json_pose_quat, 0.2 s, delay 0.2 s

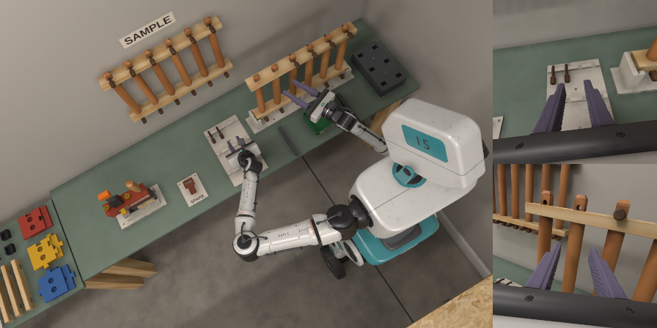R 608 94 292, 92 40 0, 40 -92 0, 48. L 586 388 147, 76 0 -64, 1 -100 1, 32. Base. Camera -54 480 1631, 33 -6 -94, -48 -87 -12
{"right": {"position": [0.608, 0.094, 0.292], "rotation": [0.144, -0.693, -0.142, -0.692], "gripper": 0.048}, "left": {"position": [0.586, 0.388, 0.147], "rotation": [0.002, 0.907, 0.007, 0.421], "gripper": 0.032}, "base": [0.000, 0.000, 0.000]}

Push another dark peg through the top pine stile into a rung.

{"right": {"position": [0.609, 0.094, 0.292]}, "left": {"position": [0.640, 0.410, 0.071], "rotation": [0.000, 0.907, 0.007, 0.421]}}
